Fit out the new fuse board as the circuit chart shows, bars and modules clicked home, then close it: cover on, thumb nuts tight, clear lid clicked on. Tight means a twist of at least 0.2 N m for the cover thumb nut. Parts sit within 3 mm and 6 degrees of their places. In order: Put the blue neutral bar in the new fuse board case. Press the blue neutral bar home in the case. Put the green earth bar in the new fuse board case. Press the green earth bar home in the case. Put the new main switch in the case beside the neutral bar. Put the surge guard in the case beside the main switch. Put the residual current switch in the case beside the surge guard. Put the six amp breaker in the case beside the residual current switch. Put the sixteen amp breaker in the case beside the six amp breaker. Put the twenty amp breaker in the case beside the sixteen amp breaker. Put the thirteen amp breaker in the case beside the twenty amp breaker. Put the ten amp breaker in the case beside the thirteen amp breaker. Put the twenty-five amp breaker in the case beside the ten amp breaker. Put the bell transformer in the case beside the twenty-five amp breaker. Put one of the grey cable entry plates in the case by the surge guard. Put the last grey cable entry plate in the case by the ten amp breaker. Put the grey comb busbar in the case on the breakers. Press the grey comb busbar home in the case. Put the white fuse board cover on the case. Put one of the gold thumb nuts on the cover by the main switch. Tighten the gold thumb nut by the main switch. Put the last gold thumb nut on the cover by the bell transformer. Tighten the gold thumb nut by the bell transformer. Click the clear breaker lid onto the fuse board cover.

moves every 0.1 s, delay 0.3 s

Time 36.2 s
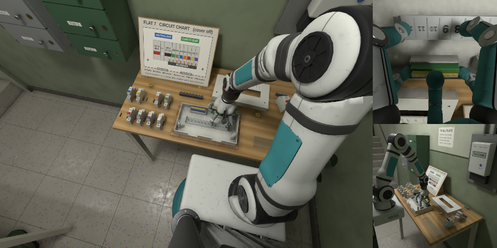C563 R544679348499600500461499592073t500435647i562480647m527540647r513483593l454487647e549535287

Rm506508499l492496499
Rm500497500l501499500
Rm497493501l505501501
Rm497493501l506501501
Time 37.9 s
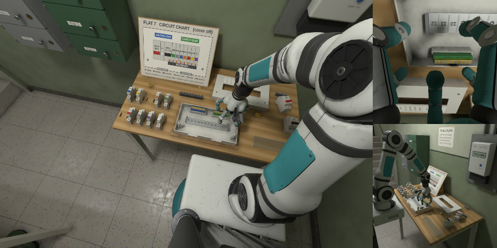C563 R554669345499600500460499592079t500435647i562480647m534547647r513483593l446482646e551531277

R501509499
R501507499
R501509498
R501510498m499501502
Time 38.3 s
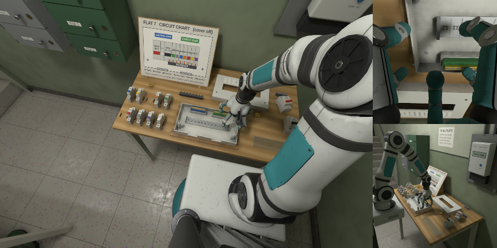C563 R557674344499600500460500592079t500435647i562480647m534546646r513483593l446482646e553532279

R501511498m498502503
Rm496500504
Rm493498504
Rm491497504
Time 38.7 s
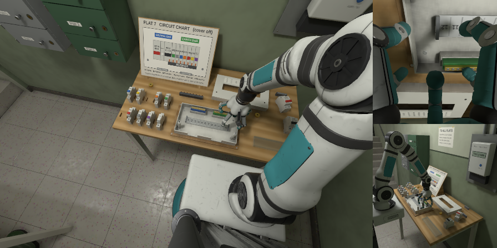C563 R557675345497600502460497592079t500435647i562480647m534545645r513483593l446482646e553532281

R501510498m491498504
Rm491500504
Rm491502503
R502509498m493505503
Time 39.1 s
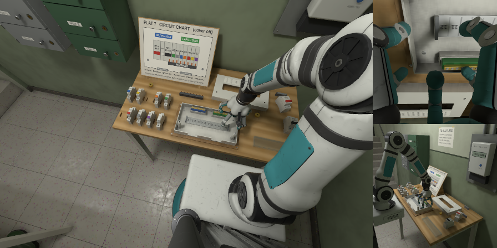C563 R557675345496600503460495592078t500435647i562480647m533544646r513483593l446482646e554532281

R502503498m494507502
R503495499m496509502
R506489501m498509500
R507484502m503502498
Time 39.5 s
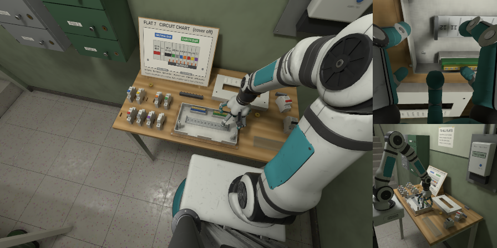C563 R557674344496600503460495591078t500435647i562480647m532545647r513483593l446482646e554532281

R507484501m505496498
R506488501m504494499
hold
hold
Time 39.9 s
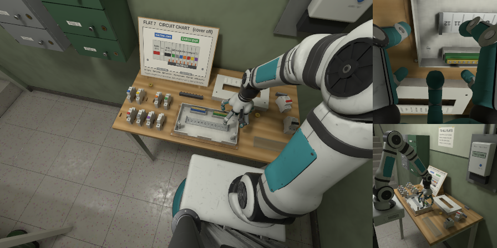C563 R559669344499600501460499592081t500435647i562480647m530552648r513483593l446482646e553531277

hold
hold
Rt500506500i512496499m494491499r499500509
Ri514495499m492488501r497504515
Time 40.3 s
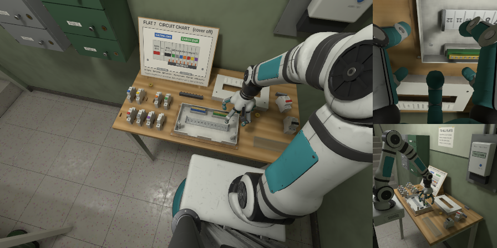C563 R560667345500600500460500592080t500435647i562480647m533547647r513483593l446482646e553530275

R501499499i521493495m492488501r495506517
Ri521493493m493489501r494508517
Ri521494492m492488499r493509516
Ri517495492m492488499r493510516
Ri513496494m494492499r492511515
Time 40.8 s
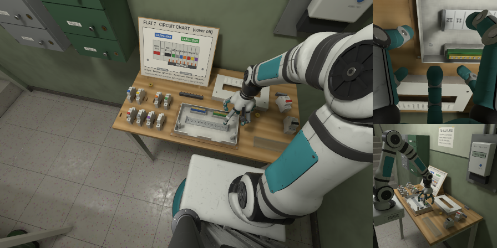C563 R560667345500600500460500592066t500440647i576475646m527537648r510486606l446482646e553530275

Ri510497495r491512514
Ri508497496r490513513
Ri507498496r490514512
Ri507498496r489515511
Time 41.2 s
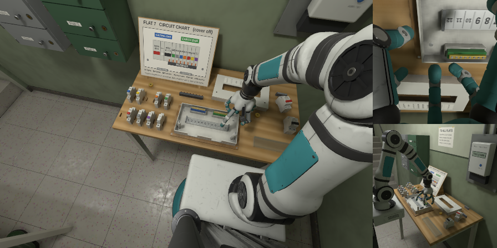C563 R560667345500600500460500592047t500441647i598468637m518525647r502497625l446482646e553530275

Ri506498496r490514509
Rr493511507
hold
hold
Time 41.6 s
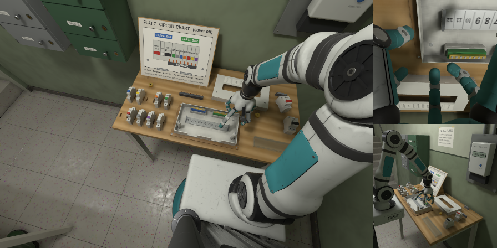C563 R560667345500600500460500592053t500441647i608465632m517523647r491513640l446482646e553530275

Rr499501500
hold
Rl508502500
Rl511503503
Rl508503504
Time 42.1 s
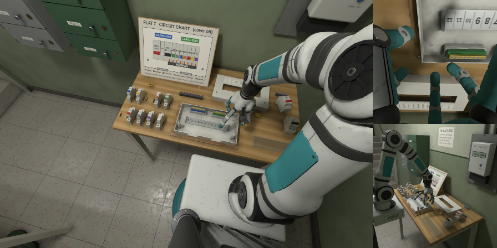C563 R560667345500600500460500592062t500441647i611464630m517523647r484523647l446482646e553530275

Rl520507495
Rl520507495
Rl520507494
Rl519506492
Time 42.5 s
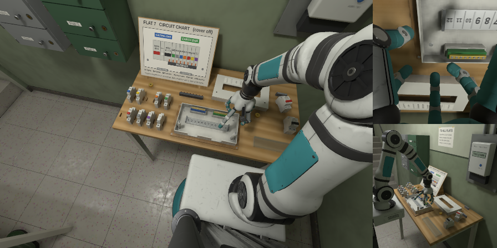C563 R560667345500600500460500592062t500441647i611464630m517523647r483523646l454485649e553530275

Rl518506491
Rl517505490
Rl516505488
Rl515505487
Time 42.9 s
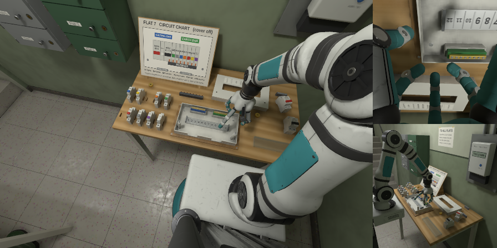C563 R560667345500600500460500592062t500441647i611464630m517523647r483523646l480494641e553530275

Rl514505486
Rl513504485
R502499499l511504485
R509497502500501500500l510503484
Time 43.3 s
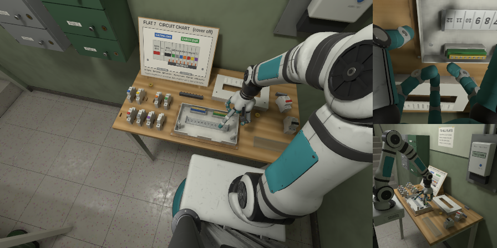C563 R560667345500600500460500592062t500441647i611464630m517523647r483523646l499500627e553530275

R519495506500502501500l509503484
R530495510499503501500l508502484
R539496513499503501500l506502487
R545497515499504502500
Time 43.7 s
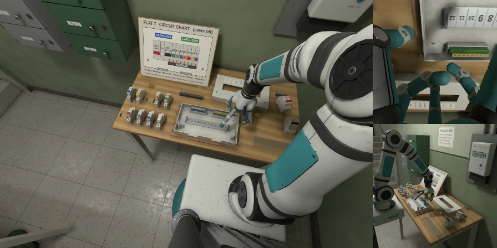C563 R563667346500600500461500592062t500441647i611464630m517523647r483523646l512504609e554530276

R548497517500505502500l502501496
R549497518500505501500
R549497517500504501500
R549497517500504501500
